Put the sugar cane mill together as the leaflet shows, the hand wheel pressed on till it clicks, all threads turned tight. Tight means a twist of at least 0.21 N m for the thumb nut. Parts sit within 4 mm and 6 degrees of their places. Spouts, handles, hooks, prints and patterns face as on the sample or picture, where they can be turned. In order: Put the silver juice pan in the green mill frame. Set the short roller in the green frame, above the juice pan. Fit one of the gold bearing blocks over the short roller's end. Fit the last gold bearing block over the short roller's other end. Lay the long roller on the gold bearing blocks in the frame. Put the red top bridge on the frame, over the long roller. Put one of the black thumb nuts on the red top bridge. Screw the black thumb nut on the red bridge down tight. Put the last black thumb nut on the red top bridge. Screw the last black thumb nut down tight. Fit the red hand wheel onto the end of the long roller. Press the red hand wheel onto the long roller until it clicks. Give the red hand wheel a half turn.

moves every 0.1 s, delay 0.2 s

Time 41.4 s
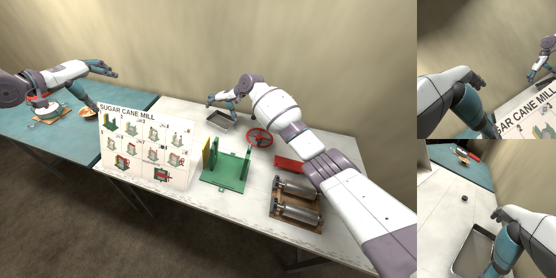C549 R521647425498600502422497563119t522466640i530649640m506652639e588608307 L405583380523585548463553424119t521514652i530370654m506370654e329560234 E500548

R501518502t500514507i500490505m500495502
R500516501t500515507i500489504m500495502
R500515500t500494496i500505497m500502500
R499513500t500488494m500503500
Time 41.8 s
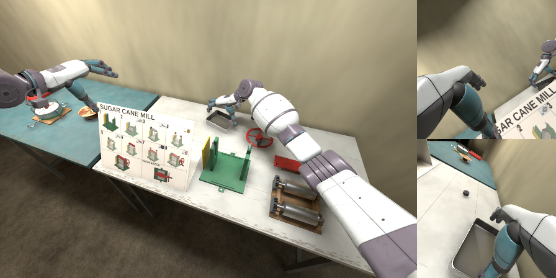C549 R521654426497600502422497562119t521472643i530644643m506649640e587609307 L405583380523585548463553424119t521514652i530370654m506370654e329560234 E500548

R500513500t500486493i500510496
Rt500495497
Ri500501500
Rt500502501
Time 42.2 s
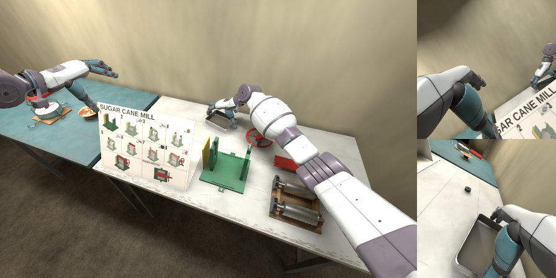C549 R521660426497600502422497562119t521464639i530650640m506650641e585611306 L405583380523585548463553424119t521514652i530370654m506370654e329560234 E500548

hold
Ri500499500
Rt500502501i500495503m500497503
Rt500504502i500494504m500495504
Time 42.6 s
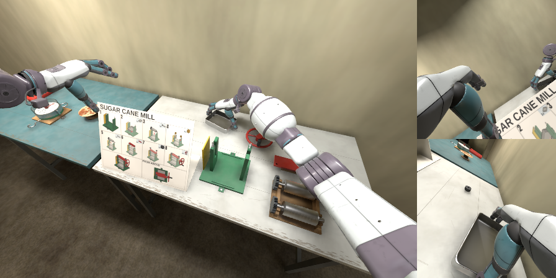C549 R521660426497600502422497562119t522465640i530650640m506650641e585611307 L405582380523585548463553424119t521514652i530370654m506370654e329560234 E500548

Rm500495504
Ri500501499m500495504
Rt500498499m500495504
R500501500t500495497m500495503
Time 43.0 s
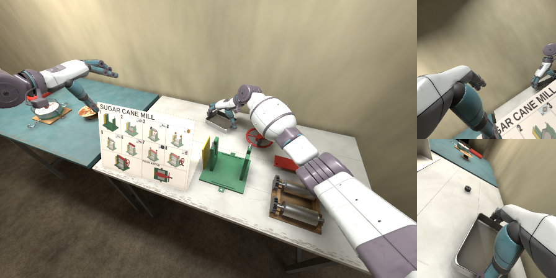C549 R521660426497600502422496562119t522469642i530646643m506645645e585611306 L405583380523585548463553424119t521514652i530370654m506370654e329560234 E500548

Rt500504502i500496502m500498500
Rt500520508i500486506m500494500
Rt501534512i499478508m500489501
Rt501534511i499478507m500485502
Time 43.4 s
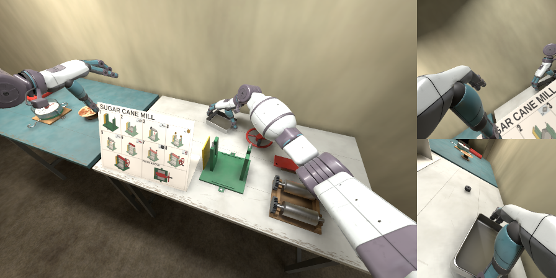C549 R521660426497600502422497562119t522468641i530645642m506642647e585611307 L405583380523585548463553424119t521514652i530370654m506370654e329560234 E500548

Ri499477507m500483503
Rm500482503
Rt500528508i500476508
Rt499527507
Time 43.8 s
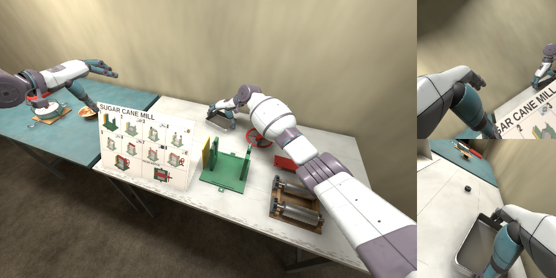C549 R521660426497600502422496562119t523477645i530643643m506643647e585611306 L405583380523585548463553424119t521514652i530370654m506370654e329560234 E500548

hold
hold
R500499500
R500498500t498527508m501484503
R500496500
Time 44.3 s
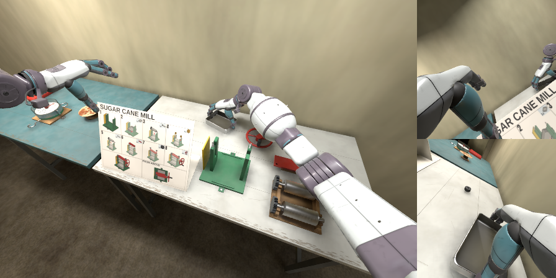C549 R521660426497600502422496562119t523476645i530642645m505641647e585611306 L405583380523585548463553424119t521514652i530370654m506370654e329560234 E500548

R500494500
R500490500
R500486500
R499478499500501500500
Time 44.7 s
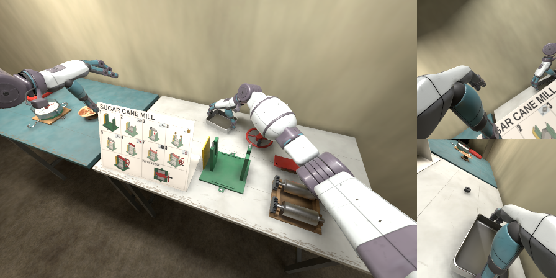C550 R521658426497600502422496562119t521475645i531641645m506640648e585611306 L405583380523585548463553424119t521514652i530370654m506370654e329560234 E500548

R498470498500503500500
R493465496500508500500e510493501
R488465493500512500500t500527507i499479506m500484503
R483465490499516500500
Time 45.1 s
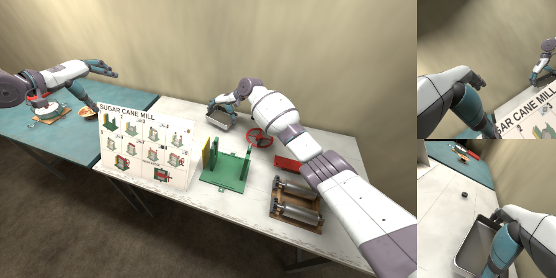C550 R520647426498600503425496566119t521475645i531641645m506640648e588608307 L405582380523585548463553424119t521514652i530370654m506370654e329560234 E500548

R481464489499519500500
R480463489500520500500
R480463489500520500500
R481463489500520500500
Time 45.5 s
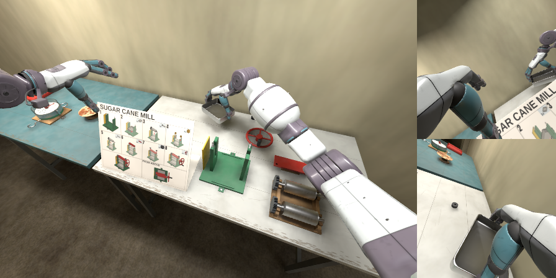C549 R514635422498600503441497581119t522475645i530640645m506640648e589608307 L405583380523585548463553424119t521514652i530370654m506370654e329560234 E500548

R480462489500521500500
R480463489500521500500
R479463489499520500500
R480463489499520500500
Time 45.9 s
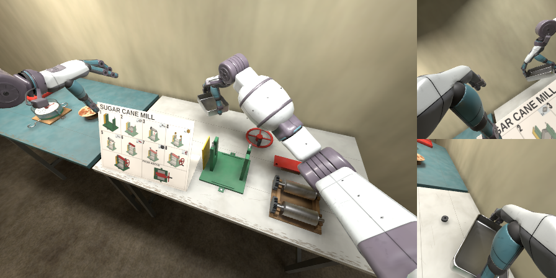C549 R505618417499600504471496595119t521475645i530640645m506640648e584607310 L405583380523585548463553424119t521514652i530370654m506370654e329560234 E500548

R480463489500520500500t499526507i499480505m501484503e476486515
R480464489500520499500e474484516
R480463489499520499500e477475519
R479464489499520499500e483465523
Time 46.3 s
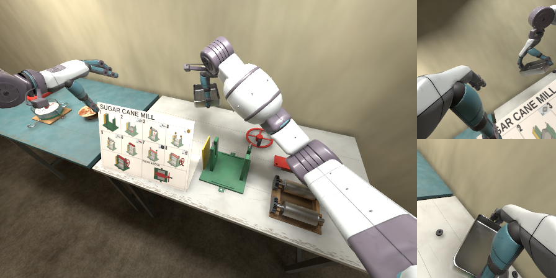C549 R498604413499600504499496600119t521475645i530640645m506640648e575603315 L405583380523585548463553424119t521514652i530370654m506370654e329561234 E500548

R481464490499519499500e489457524
R484469491499516499500e490459521
R487474493499513500500t499525507m500483503e491464516
R491482495499510500500e493473511
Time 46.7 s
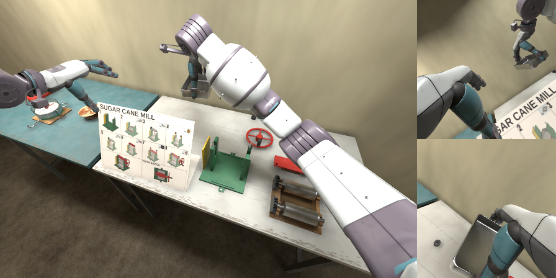C549 R490590409501600504525496597119t521475645i530640645m506640648e569588323 L405583380523585548463553424119t521514652i530370654m506370654e329560234 E500548

R494489497499506500500e496482507
Re498491504
R499498499
R500499500500500500500
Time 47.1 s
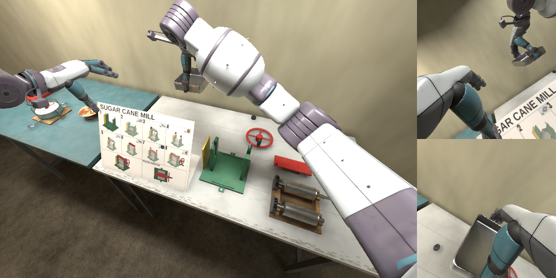C549 R488585408501600503535497594119t522475645i530640645m506639648e567580327 L405583380523585548463553424119t521514652i530370654m506370654e329561234 E500548

hold
R500499500
Rt499524507i499481505m501482503 B498499500
B490494500
B479488500
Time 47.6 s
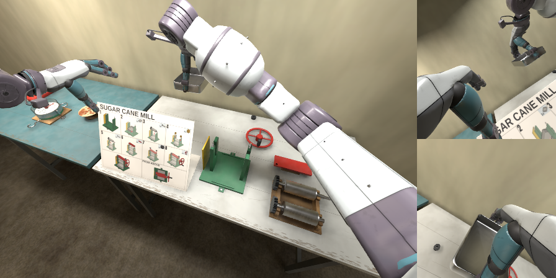C549 R487585408501600503535497594119t522475645i530640645m506639648e567580327 L405582380523585548463553424119t521514652i530370654m506370654e329560234 E500548

B467481500
B458475500
Rt497523506 B449471500
R502498497501500500500 B444468499
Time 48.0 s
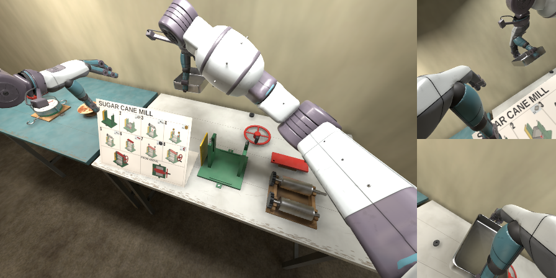C550 R488585407501600503535497594119t522474645i530640645m506639648e569580323 L405583379523585548463553424119t521514652i530370654m506370654e331560230 E500548

B440466499
B440465500
B441465500
B444467500
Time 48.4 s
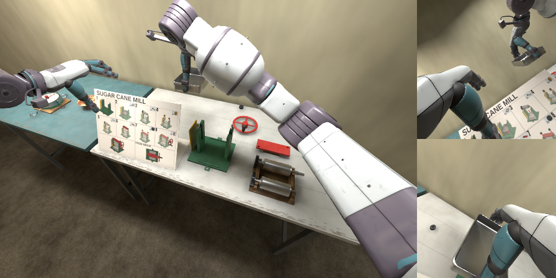C550 R488585408501600503535496594119t522475645i530640645m506639648e569580324 L405583380523585548463553424119t521514652i530370654m506370654e331560230 E500548

B450471499
Rt497522507m501481504 B458476500
B468482500
B479488500
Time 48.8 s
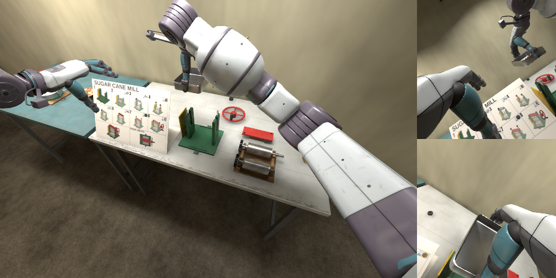C549 R487584408501600504535496594119t522475645i530640645m506639648e567580328 L405582380523584548463553424119t521514652i530370654m506370654e328561235 E500548

hold
hold
hold
hold
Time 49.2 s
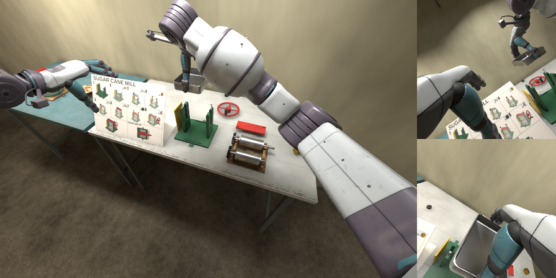C549 R487584408501600504535496594119t521474645i530639645m506639649e567580328 L405582380523584548463554424119t521514652i530370654m506370654e328560235 E500548

hold
hold
hold
hold
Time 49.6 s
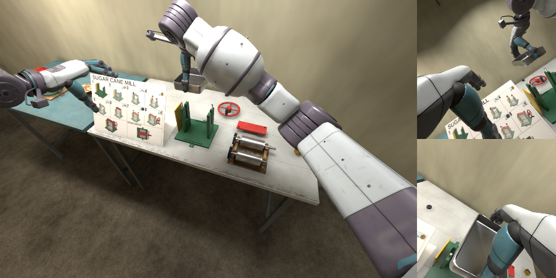C550 R488585407502600503535496594119t521474645i530639645m506639649e568580326 L405583379523585548463553424119t521514652i530370654m506370654e329560233 E500548

hold
hold
hold
R500502499e503498500
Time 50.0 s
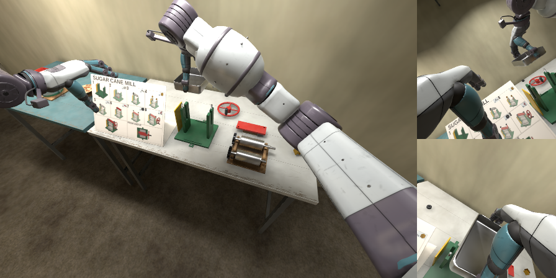C550 R488585408501600504535496594119t521474645i530639645m506639649e567580327 L405583380523585548463553424119t521514652i530370654m506370654e329560234 E500548

R500507499e507497500
R500516499e510497499
R500524499e510504497
R501531500t499522506m500481503e507512495
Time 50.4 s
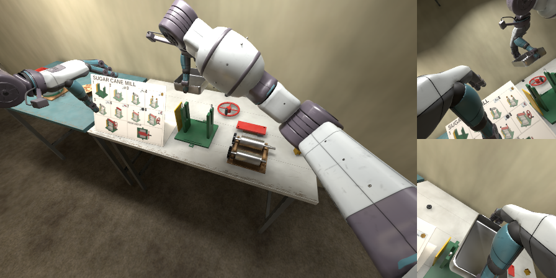C549 R487586408501600504535496594119t521474645i530639645m506639649e568580327 L405582380523585548463553424119t521514652i530370654m506370654e329560234 E500548

R501536499e505519493
R500533499e504518493
R499528499e503514494
R500519499
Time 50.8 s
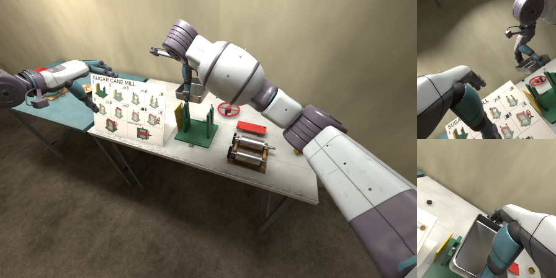C550 R488599407502600504535496594119t522474645i530640645m506639649e572585324 L405582379523585548463553424119t521514652i530370654m506370654e329560234 E500548

R500512499
R500505500500500501500
hold
hold
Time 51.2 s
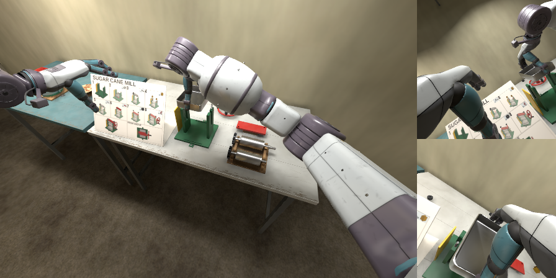C550 R488606407502600504535496594119t522474645i530640645m506639649e572588323 L405582379523585548463553424119t521514652i530370654m506370654e329560234 E500548

hold
R502501500501500499500
R504504501503500498500
R504509501
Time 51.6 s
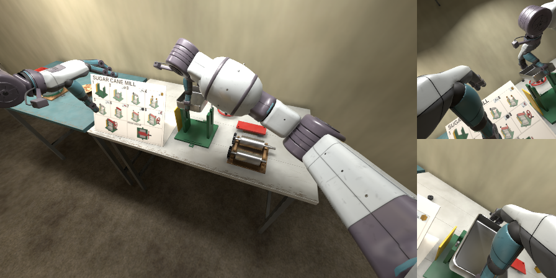C549 R488607407501600504535496594119t522474645i530640645m506639649e572588323 L405582379523585548463553424119t521514652i530370654m506370654e329560234 E500548

R503514501502499499500
R502520501
R501525500501500500500t496522507m501481503
R499532500e502514493
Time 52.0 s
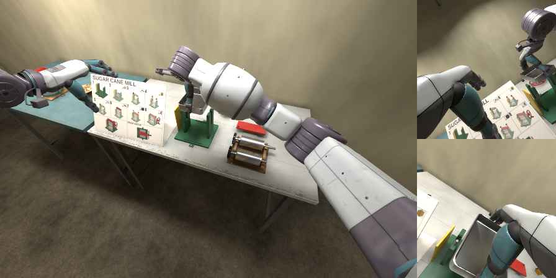C549 R489612408503600507534492594119t522474645i530640645m506639649e574591321 L405582380523585548463553424119t521514652i530370654m506370654e329560234 E500548

R499539500e502515492
R500544499e501517490
R500544499e501519489
R500545499e500518490
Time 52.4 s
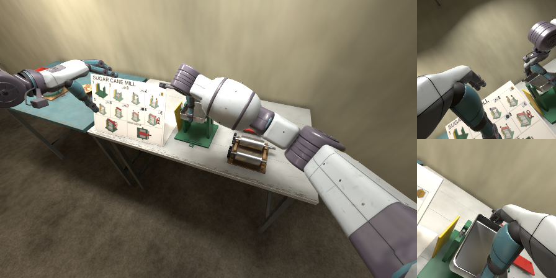C549 R489625408503600507534492594119t521474645i530639645m506639649e575595319 L405582379523585548463553424119t521514652i530370654m506370654e329560234 E500548

R500545499e499518490
R499540500e498516491
R499534500e498513492
R500526499
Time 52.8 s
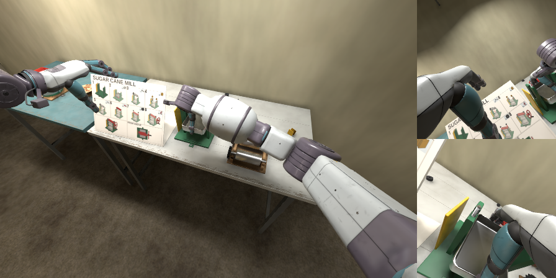C550 R489643408503600507534492594119t521474645i530639645m506639649e574603315 L405583380523585548463553424119t521514652i530370654m506370654e329560234 E500548

R500515500
R500507499
Rt499522507
hold
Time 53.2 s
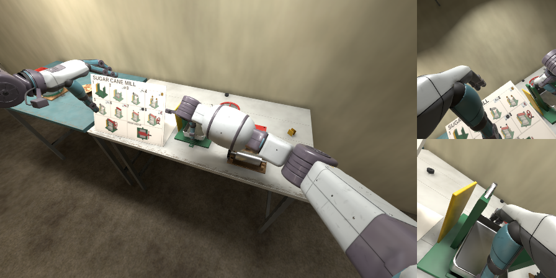C550 R489653408503600507534492594119t521474645i530639645m506639649e573607312 L405582380523585548463553424119t521514652i530370654m506370654e329560234 E500548

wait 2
R500502502
R500504503500500501500
R500506502
R500507501
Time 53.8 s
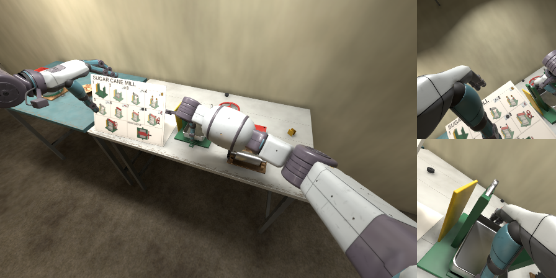C549 R489653408503600508534492594119t522474645i530639645m506639649e573607312 L405583380523585548463553424119t521514652i530370654m506370654e329560234 E500548

R501507500
R501506500
hold
R500501500
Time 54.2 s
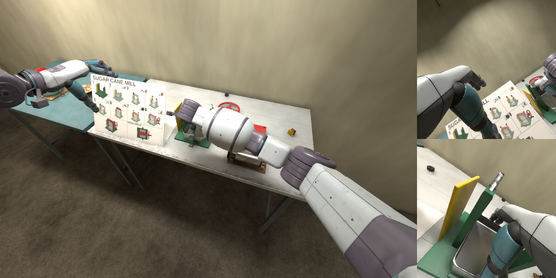C549 R489656409502600507534492594119t522474645i530639645m506639649e573609311 L405583380523585548463553424119t521514652i530370654m506370654e329560234 E500548

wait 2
R500502500t499512505i499491503m500491502 L500501500t500497501i500503501m500503500
Rt500499500i500500501m500500501 Lt500494501i500507501m500507500
Ri500501500m500501500 Lt500490501i500510501m500510500
R500501500t497500499i500500499m500500499 Lt500489500i500510500m500511500
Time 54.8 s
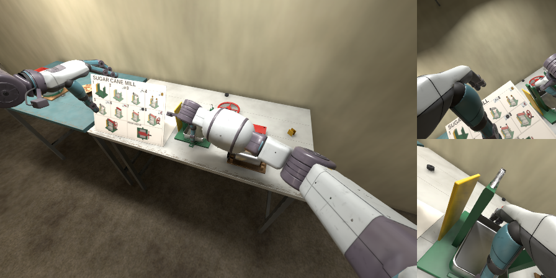C549 R489657409502600508534492594119t522473645i530639645m506639649e573609311 L405583380523585548463553424119t521513652i530371654m506370654e329560234 E500548

Rt500499499i500499499m500500499 L500499501t500495500i500503500m500505500
R500499501t501499499i500500499m500500499 L500499500t500496500i500504500m500505500
R500495501t502494496i500504496m500504496 L504501499t500491501i500506500m500504500
R500490501501500500500t499492494i500510492m500510491 L510504498t500498500i500500499m500501500
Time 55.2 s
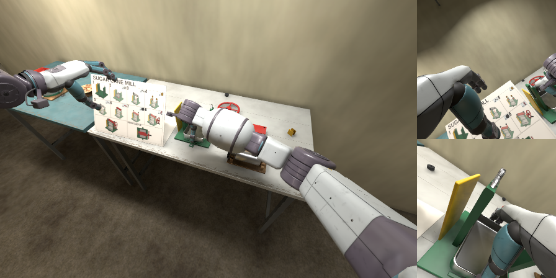C549 R489657409502600507534493594119t522471644i530642644m506642648e573609311 L405583380523585548463553424099t522501653i530382655m506382654e329560234 E500548

R501479500t496493495i500512492e504491505 L519509496t500498500i500499500m500501500
R501469500t498498498i500507496m500505496e504487508 L528513494500499500500t500503500i500498500
R500459501t500502501i500501500m500501500e504483510 L539518491t500502500
R500455500i500498502e502483510 L547520490500499500500i500501500
